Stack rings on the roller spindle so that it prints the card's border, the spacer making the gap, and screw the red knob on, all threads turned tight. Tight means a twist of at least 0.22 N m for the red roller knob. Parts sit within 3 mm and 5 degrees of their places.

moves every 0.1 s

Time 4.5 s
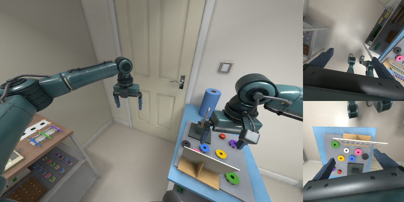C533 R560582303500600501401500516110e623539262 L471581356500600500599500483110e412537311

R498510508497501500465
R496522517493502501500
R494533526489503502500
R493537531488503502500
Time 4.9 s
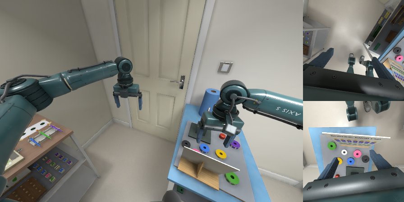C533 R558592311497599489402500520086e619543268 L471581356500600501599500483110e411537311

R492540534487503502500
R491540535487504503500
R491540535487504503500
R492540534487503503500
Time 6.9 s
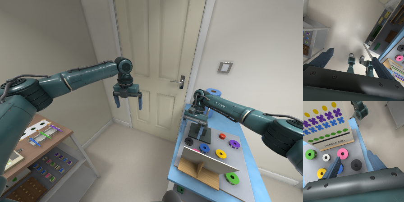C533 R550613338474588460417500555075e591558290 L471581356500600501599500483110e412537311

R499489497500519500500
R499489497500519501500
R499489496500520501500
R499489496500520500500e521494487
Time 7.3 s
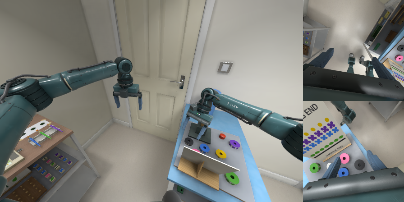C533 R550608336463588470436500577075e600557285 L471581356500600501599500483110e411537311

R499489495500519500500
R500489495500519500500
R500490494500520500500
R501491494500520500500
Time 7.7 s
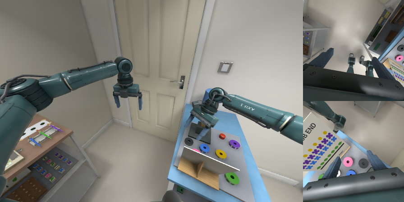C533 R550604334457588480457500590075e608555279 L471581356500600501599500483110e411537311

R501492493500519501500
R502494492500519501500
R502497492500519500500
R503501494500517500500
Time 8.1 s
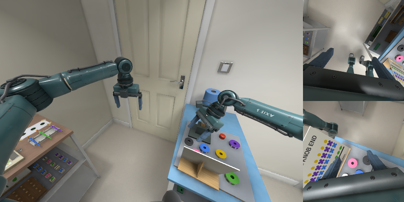C533 R551601331453588493485499599075e616554271 L471581356500600501599500483110e411537311

R503505496499515500500
R503508500499516500500
R503510505500518500500
R503511507500519500500
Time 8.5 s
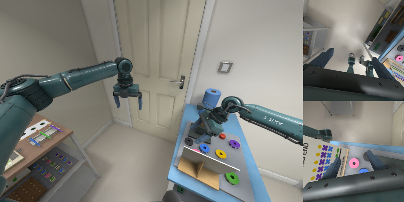C533 R552605332452588506513500599075e620555266 L471581356500600501599500483110e411537311

R502511508500519500500
R502511509500520500500
R502510510501520500500
R502510510501519500500e501498499
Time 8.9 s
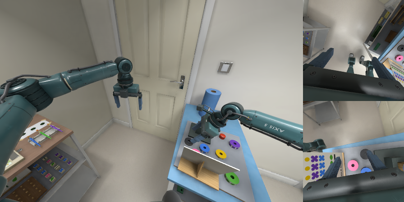C533 R553609335456588518538500592075e621556264 L471581356500600501599500483110e411537311

R502510509500519500500
R502509510500519500500
R502510509500520500500
R502511509500520500500
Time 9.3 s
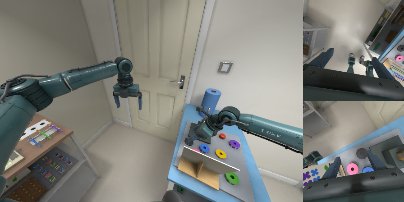C533 R554614340464588531566500575075e621556264 L471581356500600501599500483110e411537311

R502511508500519499500
R502510509500520499500
R502510508500520500500
R502511507500519500500
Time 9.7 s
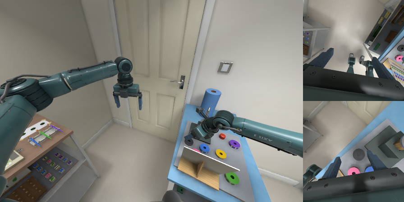C533 R555618343474588540585500553075e619558266 L471581356500600501599500483110e412537311

R503512506500519500500
R503511506500520500500
R502512505501519500500
R502513504501515500500
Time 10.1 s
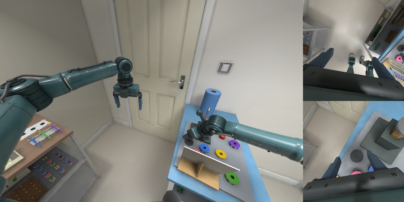C533 R556624346486588546596500528075e617562268 L471581356500600501598500483110e412537311

R501513503500509500500
R501509501
hold
R500500500500500500500
R500500500
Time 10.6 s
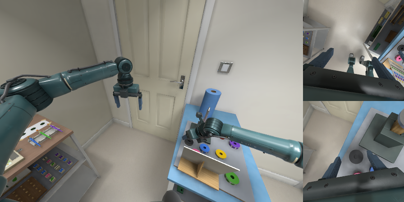C533 R556627346489588547597500523075e615564269 L471581356500600501598500483110e411537311

R500502500500500500485
R502511501
R503521502e497506501
R502526502e495509502
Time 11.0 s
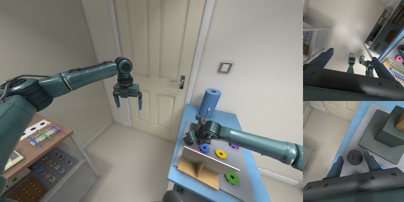C533 R557631347489588546597500523060e615565269 L471581356500600501599500483110e412537311

R501522501e496508501
R501514500
hold
hold
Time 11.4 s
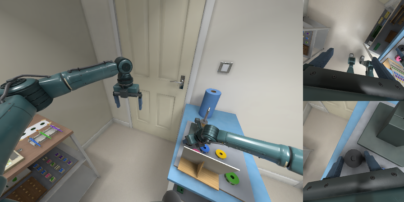C533 R557638347489588547597500523060e613568269 L471581356500600501599500483110e411537311

R500500500500500500486
R500500500
hold
hold
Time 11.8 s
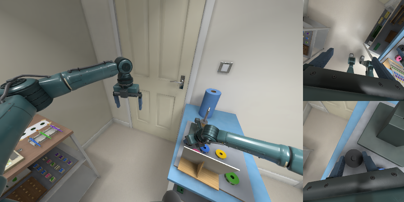C533 R557638347489588547597500523049e613568269 L471581356500600501599500483110e412537311

R500497500
R501486500500499500500
R502472501500496500500
R504459502500490500500
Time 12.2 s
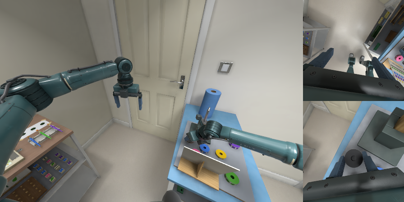C533 R558630347487588546596500527049e615565269 L471581356500600501599500483110e412537311

R506452502500484500500
R509447503500482500500
R511447504500481500500
R513449504499481500500
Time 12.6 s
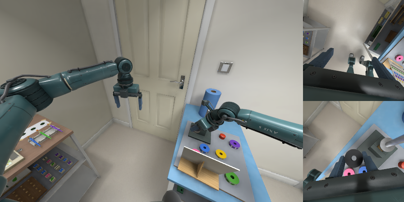C533 R562607348475588541586500552049e620555266 L471581356500600501599500483110e412537311

R515450504499481500500
R518451505500481500500
R521453506500480500500
R526458507500480500500
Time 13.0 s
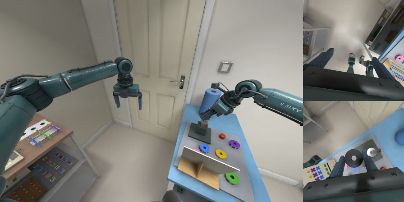C533 R570586350465588532567500574049e621548264 L471581356500600501599500483110e412537311

R531464508500482500500
R531477508500486500500
R526491507500491500500
R515500504
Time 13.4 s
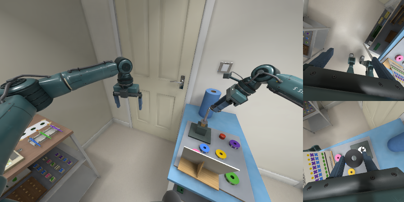C533 R582578353459588525553500585049e620545267 L471581356500600501598500483110e411537311

R505501501
hold
hold
R498501512
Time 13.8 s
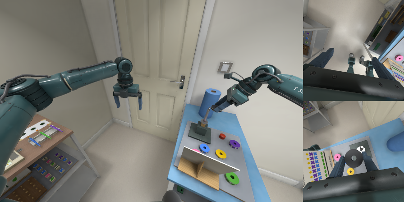C533 R583578353459588525553500585049e620545267 L471581356500600501599500483110e411537311

R496502523
R494506526
R496509521
R498514511
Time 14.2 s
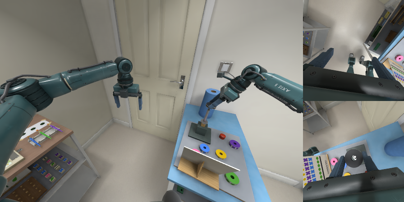C533 R580581363459588525553500585049e613545275 L471581356500600501599500483110e412537311

R500518504
R500521500e502504498
R500523499e502506498
R500529499
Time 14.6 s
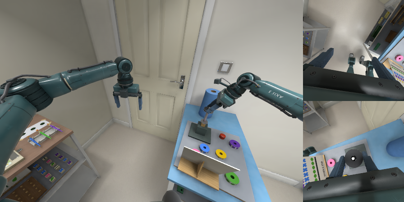C533 R580591364459588525553500585049e613547275 L471581356500600501599500483110e412537311

R501536500
R501538500
R500536500
R500528499
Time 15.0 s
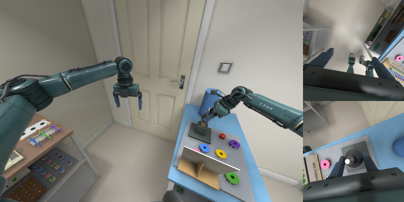C533 R581605364459588525553500585049e612554275 L471581356500600501599500483110e412537311

R500517500500500499514
R500508500
hold
hold
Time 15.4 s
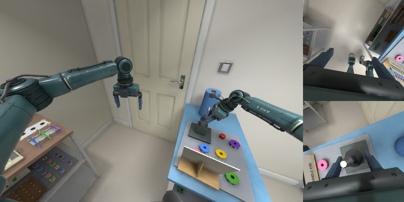C533 R580609364460588525553500585063e612556275 L471581356500600501598500483110e412537311

hold
hold
R510495491500500500512
R520490480500499501500
R525491465500497501500
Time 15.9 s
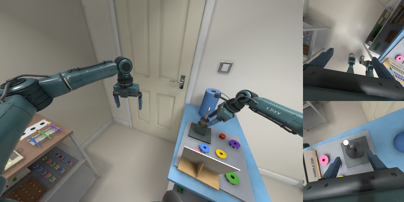C533 R585607360460588525553500585075e616555271 L471581356500600501598500483110e412537311

R523496454500495500500
R518502447500494500500
R511508444500493501500
R505513444499493501500
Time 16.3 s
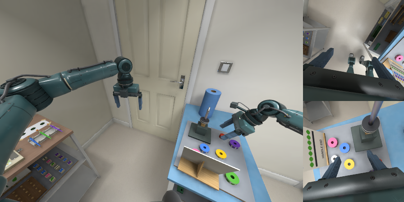C533 R593609336457588522545499589075e628555252 L471581356500600500598500483110e412537311

R502517444499493500500
R499519445499493500500
R497521446499493501500
R495523448500493501500
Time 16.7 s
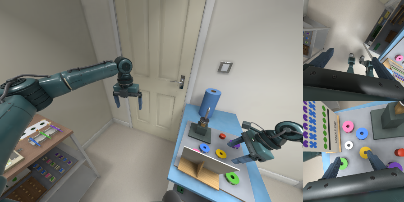C533 R592617312455588517536500593075e633553233 L471581356500600500599500483110e412537311

R494525451500493500500
R494524461499495500500
R496520473499497500500
R498511487
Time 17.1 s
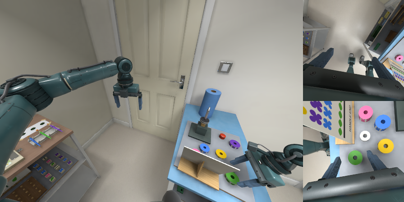C533 R590626298455588514530500596075e634551222 L471581356500600501599500483110e412537311

hold
hold
hold
R500512502500500500489
R500523504
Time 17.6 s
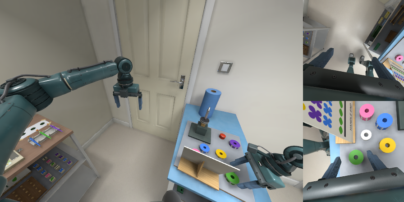C533 R590628298455588514529500596073e634552223 L471581356500600501599500483110e412537311

R501527503
R501523502e499505509
R500514500
hold
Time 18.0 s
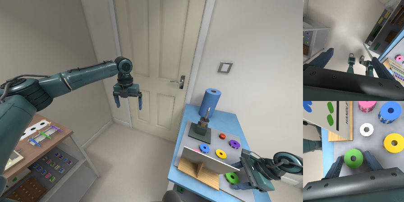C533 R590638299454588514529500596064e633555226 L471581356500600501598500483110e412537311

hold
R501500500500500500482
hold
hold
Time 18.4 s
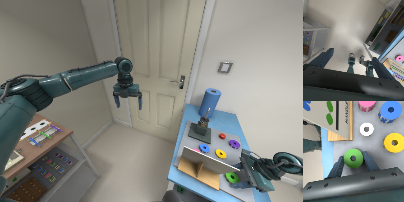C533 R590638299455588514529500596051e633555226 L471581356500600501598500483110e412537311

hold
R499497501
R499487505
R499475511
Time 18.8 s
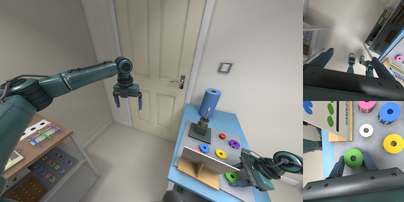C533 R590636299455588514529500596050e633555226 L471581356500600501599500483110e411537311

R497464520
R496459528
R495457533
R494458535
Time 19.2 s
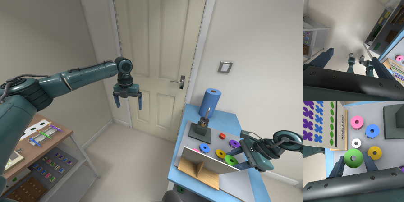C533 R589619310455588514529500596050e633553232 L471581356500600501599500483110e411537311

R494461536
R494461538
R494462539e491494535
R494463539e489490536
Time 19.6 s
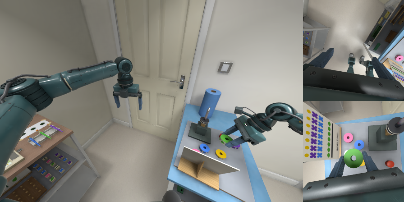C533 R586602326454588514529500596050e630552245 L471581356500600501599500483110e411537311

R494464540
R494465541
R494467543
R494469544
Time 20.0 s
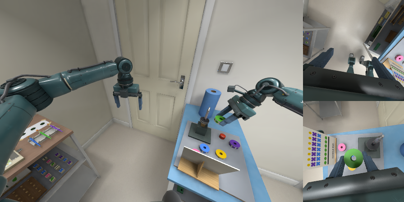C533 R583587343454588513529501596050e623548262 L471581356500600501599500483110e412537311

R493473545
R493480544
R495493535
R497505523
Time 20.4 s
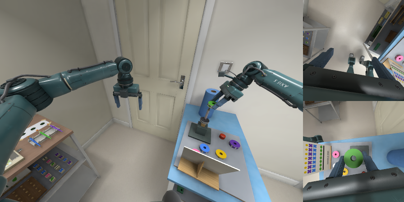C533 R581579359454588513529501596050e609543279 L471581356500600501599500483110e412537311

R500507511
R501503504
hold
R500500500
R500501500
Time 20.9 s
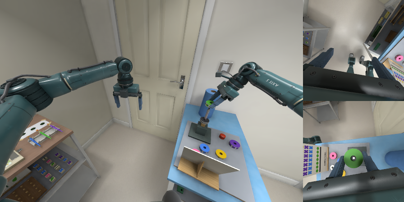C533 R580581364454588514529500596050e606544282 L471581356500600501598500483110e412537311

R500507499
R500514498
R500519499
R500521500
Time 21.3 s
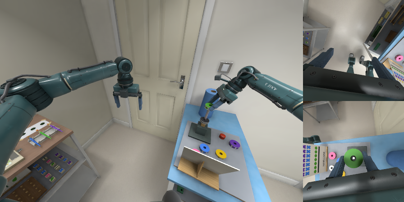C533 R580586363454588514529500596050e607546281 L471581356500600501598500483110e411537311

R500526500
R500533499
R500536500
R500534500
